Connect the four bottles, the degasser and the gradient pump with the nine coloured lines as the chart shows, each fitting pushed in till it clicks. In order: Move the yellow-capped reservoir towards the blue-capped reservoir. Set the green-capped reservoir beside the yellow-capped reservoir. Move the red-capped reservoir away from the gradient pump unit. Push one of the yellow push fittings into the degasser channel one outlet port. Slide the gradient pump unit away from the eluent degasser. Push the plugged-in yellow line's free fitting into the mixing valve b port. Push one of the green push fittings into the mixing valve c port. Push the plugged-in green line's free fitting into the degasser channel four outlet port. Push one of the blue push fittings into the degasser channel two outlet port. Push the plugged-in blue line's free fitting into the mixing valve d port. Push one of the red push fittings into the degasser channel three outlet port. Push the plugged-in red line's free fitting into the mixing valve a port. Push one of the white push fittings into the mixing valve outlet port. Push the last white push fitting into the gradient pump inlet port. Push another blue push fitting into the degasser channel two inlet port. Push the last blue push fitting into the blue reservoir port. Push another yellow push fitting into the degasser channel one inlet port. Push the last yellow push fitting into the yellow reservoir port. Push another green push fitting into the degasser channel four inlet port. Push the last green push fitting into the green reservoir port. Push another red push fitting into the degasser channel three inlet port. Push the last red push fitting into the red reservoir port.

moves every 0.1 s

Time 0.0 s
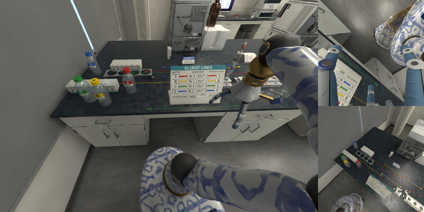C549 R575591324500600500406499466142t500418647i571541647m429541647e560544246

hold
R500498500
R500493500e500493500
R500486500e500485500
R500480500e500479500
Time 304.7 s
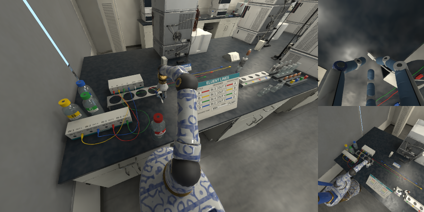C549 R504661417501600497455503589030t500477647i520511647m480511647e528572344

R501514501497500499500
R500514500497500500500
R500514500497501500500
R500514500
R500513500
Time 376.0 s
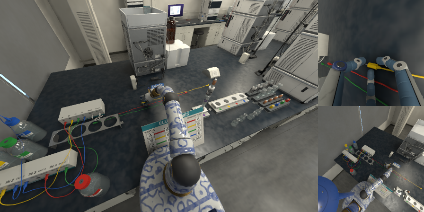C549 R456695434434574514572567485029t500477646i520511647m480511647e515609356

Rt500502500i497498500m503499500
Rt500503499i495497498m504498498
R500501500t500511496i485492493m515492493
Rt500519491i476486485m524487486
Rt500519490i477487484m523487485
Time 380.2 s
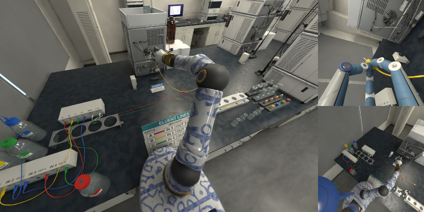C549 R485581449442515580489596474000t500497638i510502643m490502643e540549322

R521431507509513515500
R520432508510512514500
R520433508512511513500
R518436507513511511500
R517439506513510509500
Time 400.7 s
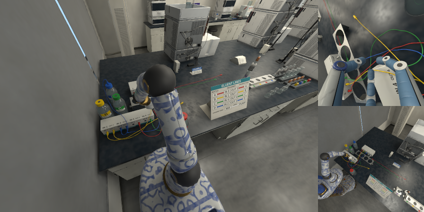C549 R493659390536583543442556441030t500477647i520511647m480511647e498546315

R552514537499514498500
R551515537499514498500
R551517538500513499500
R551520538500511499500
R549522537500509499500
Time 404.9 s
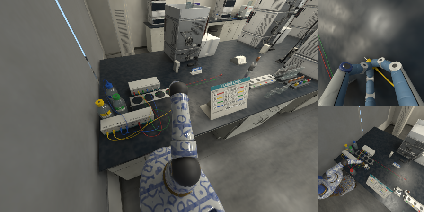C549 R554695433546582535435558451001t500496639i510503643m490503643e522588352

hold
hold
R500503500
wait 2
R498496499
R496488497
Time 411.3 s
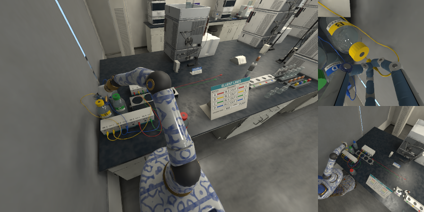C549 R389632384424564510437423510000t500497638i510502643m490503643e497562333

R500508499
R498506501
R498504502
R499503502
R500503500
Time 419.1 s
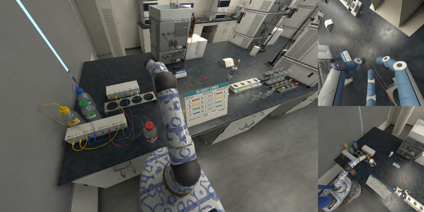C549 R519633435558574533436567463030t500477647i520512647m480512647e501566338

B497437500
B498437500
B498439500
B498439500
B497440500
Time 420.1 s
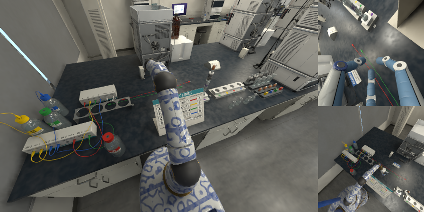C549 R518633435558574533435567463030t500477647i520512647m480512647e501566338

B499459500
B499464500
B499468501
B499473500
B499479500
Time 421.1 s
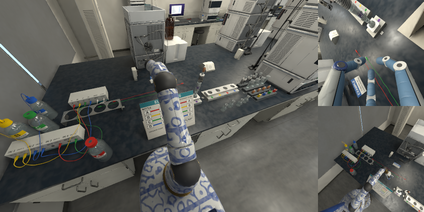C549 R519633436558574533436567463030t500477647i520512647m480512647e504566339

B517494500
B523492500
B528491500
B533489500
B537487499
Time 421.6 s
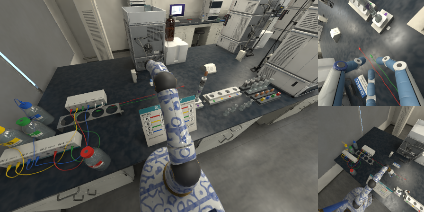C549 R519633435558574533436567463030t500477647i520512647m480512647e504566337

B540486499
B541486499
B540487500
B538487500
B535488500
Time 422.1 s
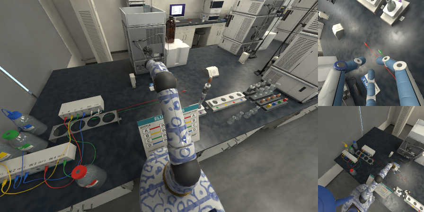C549 R519633435558574533436567463030t500477647i520512647m480512647e504566337

B531489499
B525491499
B519493500
B513496500
hold
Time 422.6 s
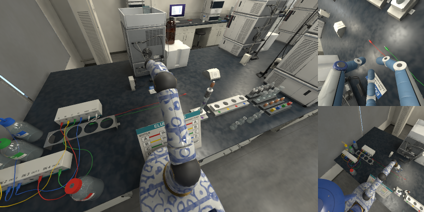C549 R518633435558574533436567463030t500477647i520512647m480512647e504566338

hold
hold
hold
hold
hold
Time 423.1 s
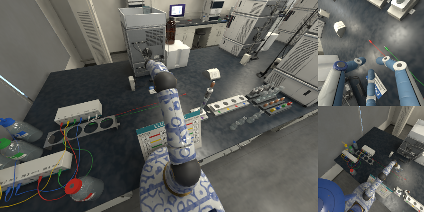C549 R518633435558574533436567463030t500477647i520512647m480512647e504566338

R501508499
R502519499
R504531498500501500500
R505539497500502500500
R506547496500502500500
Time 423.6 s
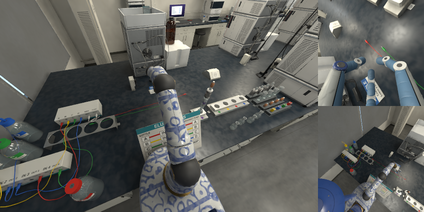C549 R520648434559574532435567464030t500477647i520512647m480512647e503570341

R507551496
R506553497500501500500
R505553497
R506548499500501500500
R506541501
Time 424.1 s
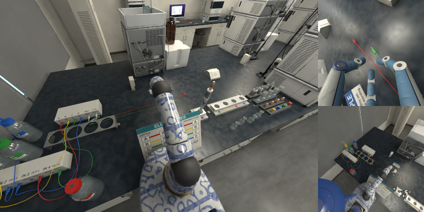C549 R524672433560574530435567465030t500477647i520512647m480512647e501582347

R506532502501500501500
R506525502
R505516501
R504510501
hold
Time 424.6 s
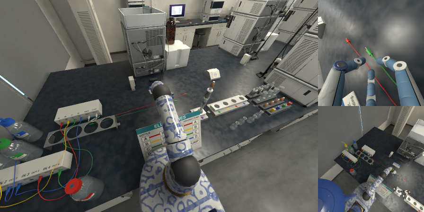C549 R526685434559574531434567466030t500477647i520512647m480512647e501590350

hold
hold
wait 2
R508500504
R517501509
R524505513
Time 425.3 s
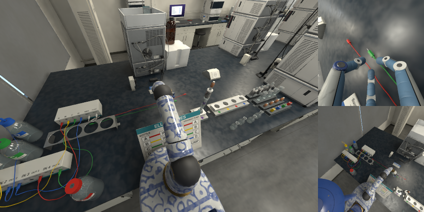C549 R530685436559574531434567466030t500477647i520512647m480512647e503591351

R526510513500501500500
R520514510
R511517506
R504516502500500500500
R502512500
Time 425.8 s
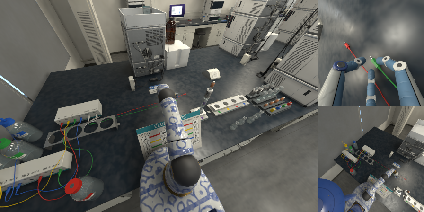C549 R538692440560574530434567466030t500477647i520512647m480512647e508600354

R501508500
R500505500
R500503500
Rm499501500
Rt500504499i497499500m502499500
Rt500506498i494497498m506497498
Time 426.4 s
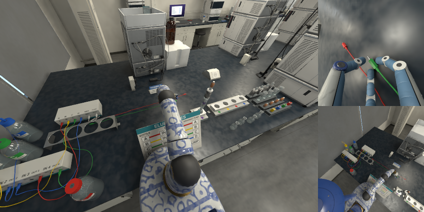C549 R538694440560574530434567466028t500477647i519510647m481510646e508602354

Rt500513495i485493493m515493493
R500501500t500518491i479489487m522489487
R500500500t500516492i481490488m519490488
R500500500t500516490i476488482m524488483
Rt500510494i477490484m522490485
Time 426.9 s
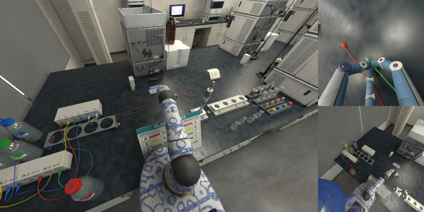C549 R538695440560574530434567466002t500494640i511503642m490503642e508603354

R500500500
Rt500511492i474489480m525489480
Rt500514490i471487476m528487476
R500500500t500515490i471487475
R500501500m529487475
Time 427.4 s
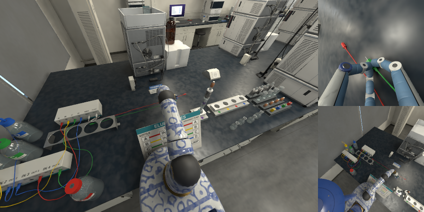C549 R538695440560574530434567466001t500496639i511502643m490502643e508603354

hold
R500501500
hold
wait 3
R500493499
R500484499500499499500
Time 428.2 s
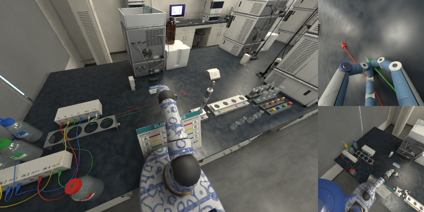C549 R538695440560574530434567466001t500496639i511502643m490502643e508602354

R499474499501499499500
R498467498501499498500
R497461498501497498500
R497456498501496498500
R497449498501495497500
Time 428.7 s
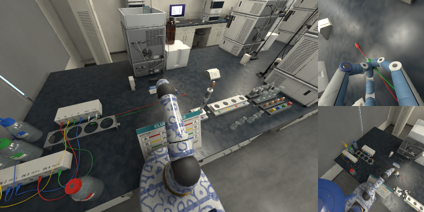C549 R537676439560572534437569465001t500496639i511502643m490502643e506587350

R497443497502494496500
R496437497502492495500
R495432497503492495500
R495429497503491495500
R495427497504490494500
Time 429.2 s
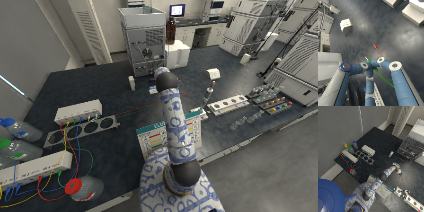C549 R535643438560565547448576460001t500496639i511502643m490502643e505564337

R495427496505490494500
R495428496505490494500
R494431496505490494500
R494433496506490494500
R493435496507490494500
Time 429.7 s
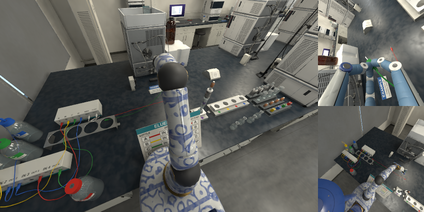C549 R532605437555554564465584459001t500496639i511502643m490502643e508547320

R492438495508491493500
R490438494510490492500
R488438494511490492500
R488439493512490493500
R488442493512491493500
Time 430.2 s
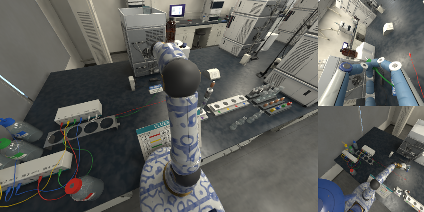C549 R526571434548534581483594470001t500496639i511502643m490502643e511538304

R487446492511492494500
R487449492509494495500
R487452490507496497500
R488454487506497498500
R488455482505497498500
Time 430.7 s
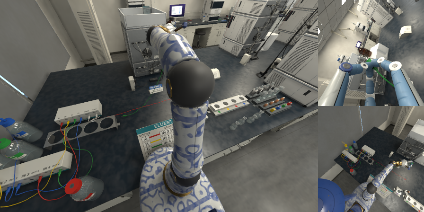C549 R519545429541518589492598484001t500496639i511502643m490502643e514534294

R489456478505497498500
R489460476504498498500
R489464475503499498500
R490470476502499499500
R491476477
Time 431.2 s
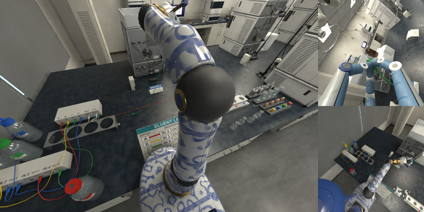C549 R513524417538511592496599489001t500496639i511502643m490502643e517531284

R490481478
R489485478
R490488479499500501500
R491490480498500501500
R492493484
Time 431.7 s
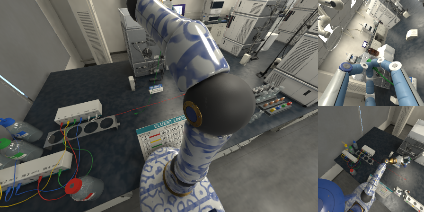C549 R508516406537512592495599489001t500496639i511502643m490502643e519531278

R495495489498501500500
R497497495
R499499499
hold
hold
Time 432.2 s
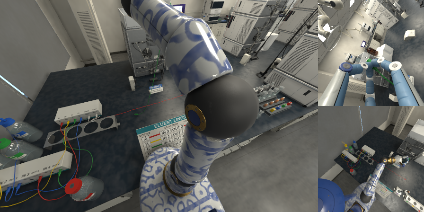C549 R506515403538514591495599487001t500496639i511502643m490502643e520530277

hold
hold
hold
hold
hold
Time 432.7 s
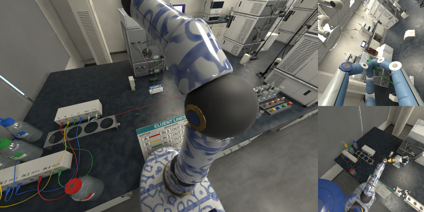C549 R506515403538514591495599487001t500496639i511502643m490502643e520530277

hold
hold
hold
hold
hold
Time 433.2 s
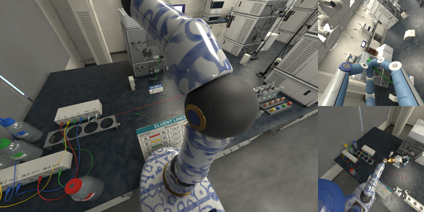C549 R506515403538514591495599487001t500496639i511502643m490502643e520530277

hold
hold
B495502500
B486505500
B475509500
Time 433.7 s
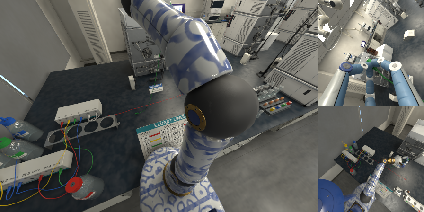C549 R506516403538514591495599487001t500496639i511502643m490502643e520530276

B466512499
B459515499
B454517499
B451518500
B450518500
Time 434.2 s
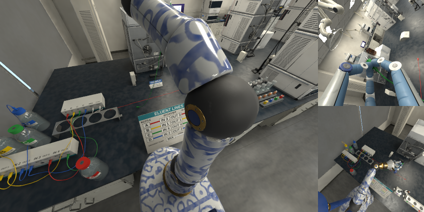C549 R506515403538514591495599487001t500496639i511502643m490502643e520530277

B452518499
B457516499
B464513500
B472510500
B483506500
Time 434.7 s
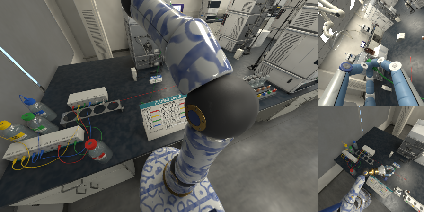C549 R506515403538514591495599487001t500496639i511502643m490502643e520530277

B493503500
B499504500
B501509500
B501515500
B501521500
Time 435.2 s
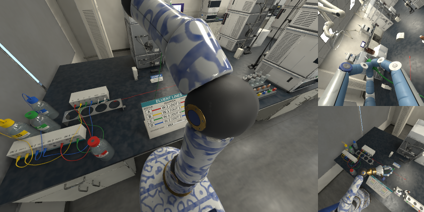C549 R506515403538514591495599487001t500496639i511502643m490502643e520530277

B502526500
B502532500
B502537500
B503541501
B503545501
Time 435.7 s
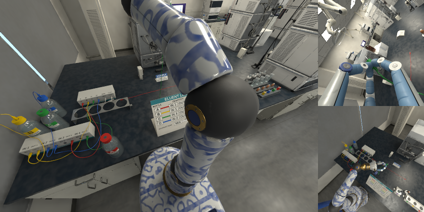C549 R506515403538514591495599487001t500496639i511502643m490502643e520530277

B503548500
B503551500
B503553501
B503555501
B503556501
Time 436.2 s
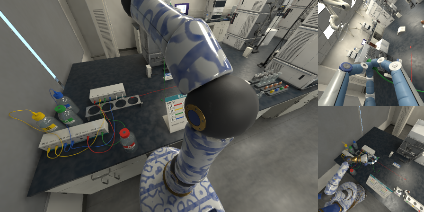C549 R506515403538514591495599487001t500496639i511502643m490502643e520530277

B503556500
B503554500
B503552501
B503551501
B503548500
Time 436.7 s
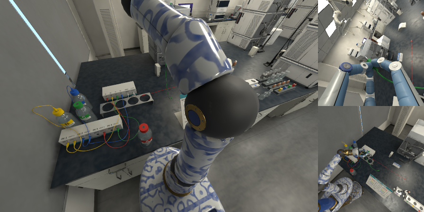C549 R506515403538514591495599487001t500496639i511502643m490502643e520530277

B502545500
B502541501
B502536501
B502531500
B502526500
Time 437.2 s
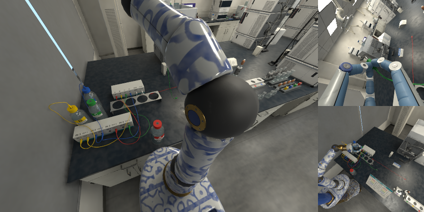C549 R506515403538514591495599487001t500496639i511502643m490502643e520530277

B501520500
B501514500
B500508500
hold
hold
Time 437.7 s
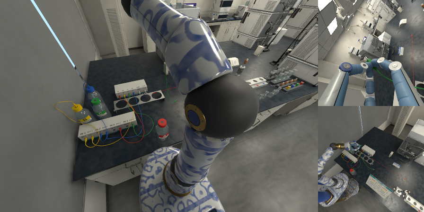C549 R506515403538514591495599487001t500496639i511502643m490502643e520530277

hold
hold
hold
hold
hold
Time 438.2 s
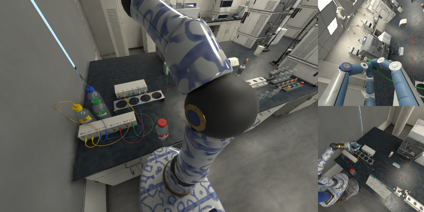C549 R506515403538514591495599487001t500496639i511502643m490502643e520530277

hold
hold
hold
hold
hold
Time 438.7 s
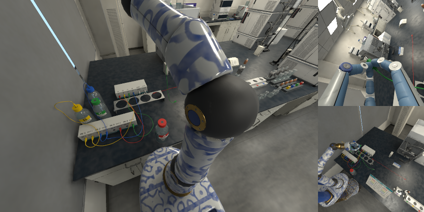C549 R506515403538514591495599487001t500496639i511502643m490502643e520530277

hold
hold
R500501500
R497506499499499500500
R494514497498498501500
